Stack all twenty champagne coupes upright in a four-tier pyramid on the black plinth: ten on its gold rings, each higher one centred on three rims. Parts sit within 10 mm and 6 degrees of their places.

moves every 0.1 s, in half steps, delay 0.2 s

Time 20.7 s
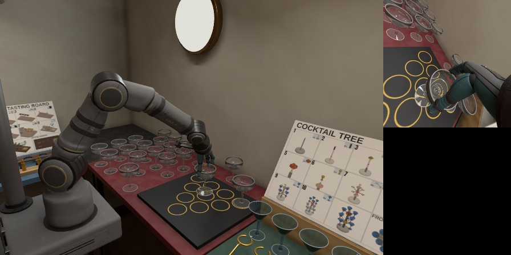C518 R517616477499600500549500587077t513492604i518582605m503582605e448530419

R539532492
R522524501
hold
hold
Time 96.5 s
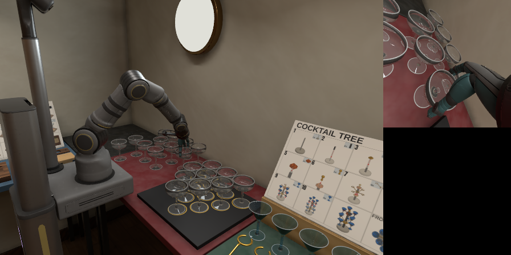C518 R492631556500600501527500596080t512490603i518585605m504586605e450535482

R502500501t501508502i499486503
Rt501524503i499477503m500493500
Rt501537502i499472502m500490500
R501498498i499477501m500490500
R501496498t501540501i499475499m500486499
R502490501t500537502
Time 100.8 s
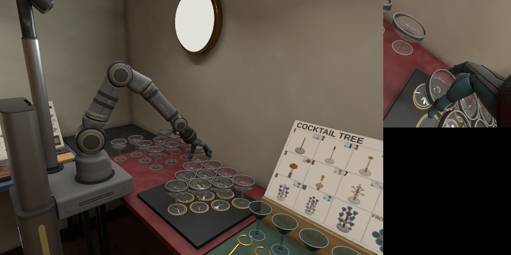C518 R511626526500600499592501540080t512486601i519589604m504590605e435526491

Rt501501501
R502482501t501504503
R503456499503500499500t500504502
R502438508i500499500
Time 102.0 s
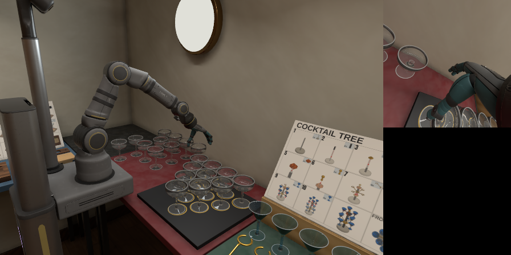C518 R511616550499600500593501536080t513484600i518595601m504596602e430528504

R501514616501504498500
R502520586
R501528551
R502526522
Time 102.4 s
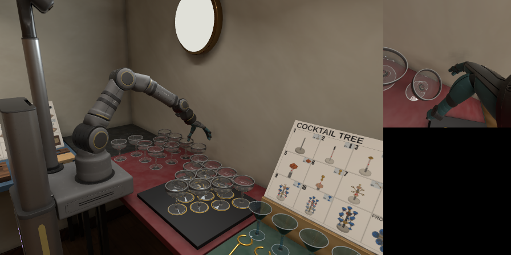C518 R511618569500600500594500533080t513484600i518595601m504596602e431535515

R502516505
hold
hold
hold
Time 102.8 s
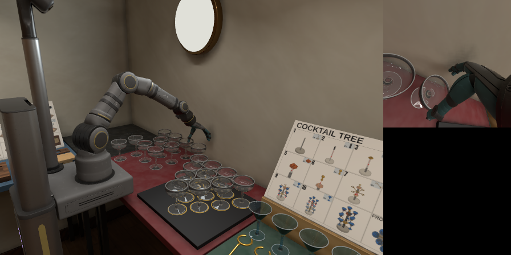C518 R512622573500600500594500533080t513484600i518595601m504596602e432539520

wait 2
R501520498
R501540498t500502501i500498501m500497501
R501552498i500497501m500498500
R500548500t500509503i500493503m500496501
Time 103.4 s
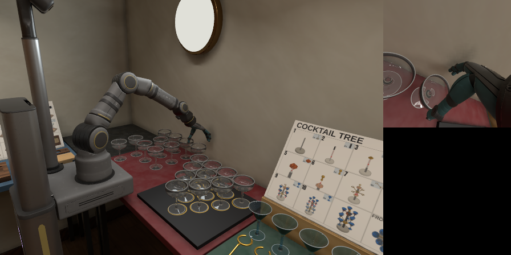C518 R512624573500600500594500533080t513484600i518595601m504596602e432539520

Rt500503502i500495503m500496503
Rt500507503i500492503m500491503
Rt500507502i500490502m500490502
Rt500508502i500491501m500489500
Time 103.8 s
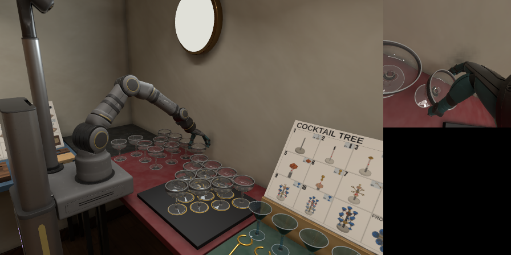C518 R512631573500600500594500533080t513489603i518589604m504590605e434543523

Rt500496499i500505499m500495500
Rt500501500i500496501m500499500
Rt500515503i499486502m500496501
R501498498t501531503i499475502m500491501
R501490498t501534501i499477501m500489500
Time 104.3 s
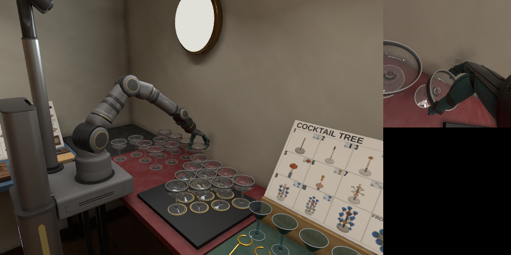C518 R512631573500600500594500533080t513489603i518587605m504583605e434543523

R501478498t501533501i499478500m500485498
R501458498t501533502i499476499
R503440495t501531503i500477500m500486499
R508426477500502500500t500530503i500480500m501488499
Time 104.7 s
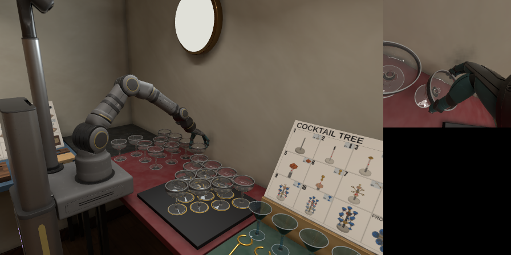C518 R512630573500600500594500533075t513493604i518581605m503582606e433542522

R516416456500506500500t500528503i500483500m501490499
R522410432500508500500
R527406416499512502500t501534503i499480500m500488500
R531406405499512502500t501539502i499477500m500486500
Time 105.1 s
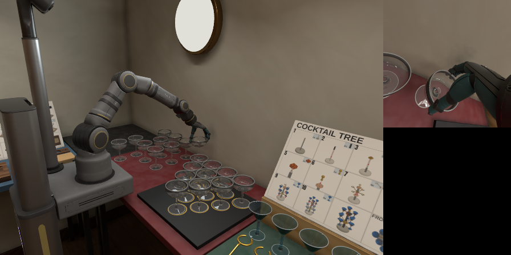C518 R513616569500600500595500531077t513491604i519580605m504581605e431535515

R532410399500514500500t501540501i498476499m500485499
R534422393500514500500t501538501
R536434387500514500500i499475499
R540454378499514502500
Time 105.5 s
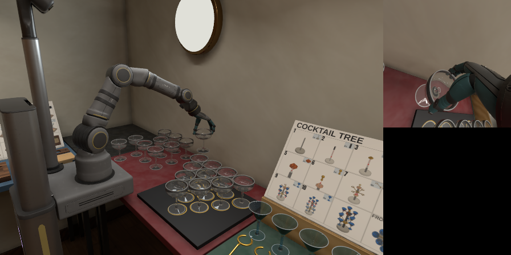C518 R518601553500600500597500524076t513493604i518581605m503582605e429528504

R543470372498512499500
R542482370498514499500
R542488370498514499500
R542490370499514502500
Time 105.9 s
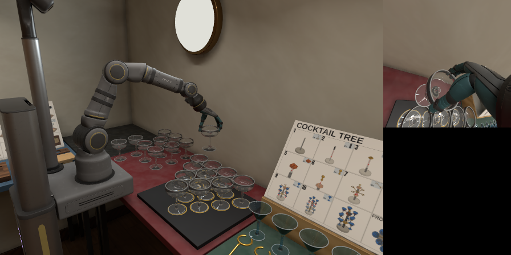C518 R525593532500600500599500517076t513493604i518581605m503582605e429525496

R543492368499514502500
R543494368500514500500
R545494369500514500500
R543494372500512500500
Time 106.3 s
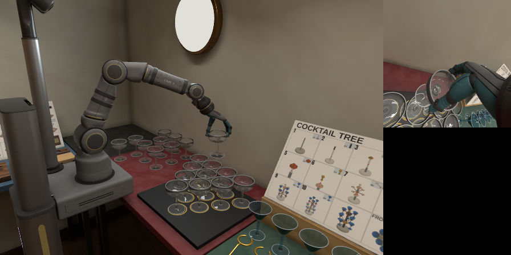C518 R531592512500600500600501509076t513493604i518581605m503582605e431525492

R540494378498510499500
R531500400498508499500
R524508426
R515522458
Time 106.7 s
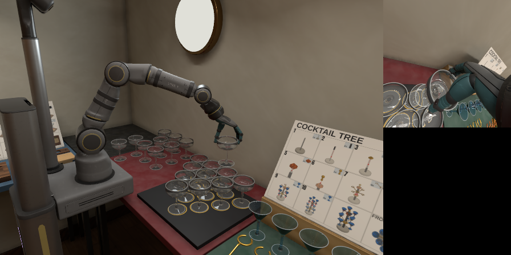C518 R539591488500600500600500501076t513493604i518581605m503582605e437527487

R507530479
R501526494
hold
hold
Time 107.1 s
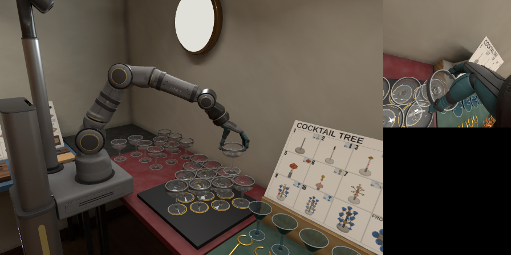C518 R542594480500600499600500500076t513493604i518581605m503582605e440528485

hold
hold
R502510501501500503500
R502520501
R502524501
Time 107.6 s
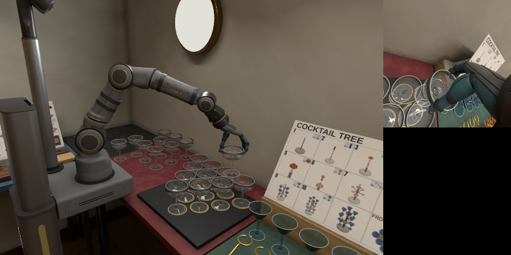C518 R541596480500600499600500500076t513493604i518581605m503582605e440528485

R500522500t501528503i498481501m501488500
R500514500t500509502i499494501m500496500
R500510500t500499500i500501500m500501500
R500504500t500499499
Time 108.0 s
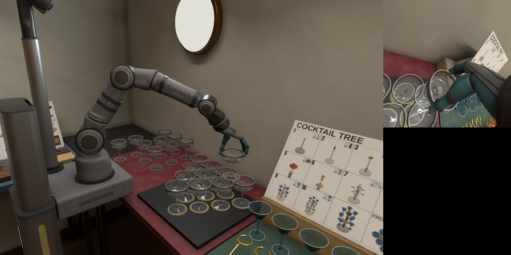C518 R542599480499600500600501500076t513493604i518581605m503582605e441529485

Rt500499499i501501500m500502500
Rt500498499i500502500m500502500
Rt500494497i500506500m500507500
Rt500492496i500511497m500509498
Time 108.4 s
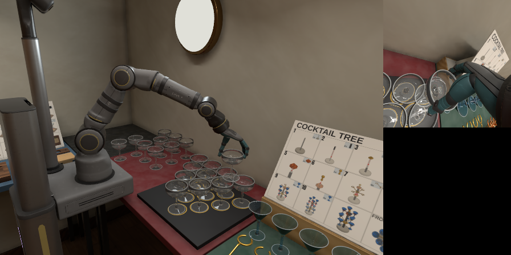C518 R541600480499600500600501500080t513490603i518583605m503584605e442529485

Rt500495497i499508497
Rt500499499i499503498
R500494500t500502501
R499470497t500503502
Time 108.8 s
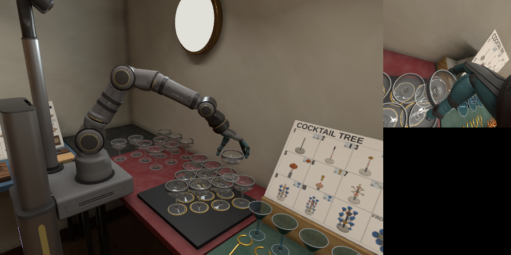C518 R541600480499600500600501500080t513483599i518591603m503592604e442529485

R498444499501500498500
R494430510
R488436530501498498500t500499499i500505497m500502499
R476454558500496500500t500498499i500505497
